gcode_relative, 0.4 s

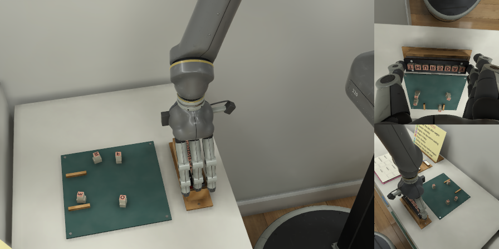R 471 -171 71, 0 0 -100, 12 99 0, 149, tips 0 -88 177, 30 95 176, 0 85 179, -30 95 176. Camera 749 579 1001, -24 -65 -72, -94 33 1

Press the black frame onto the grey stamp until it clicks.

G91 G1 X0.1 Y0.1 Z9.6 A0.0 B0.0 C0.0 S134.8
M100 (thumb) 0.0 -27.0 -2.9
M100 (index) 0.0 -7.3 3.2
M100 (middle) 0.0 42.0 2.4
M100 (ring) 0.0 -9.9 3.9
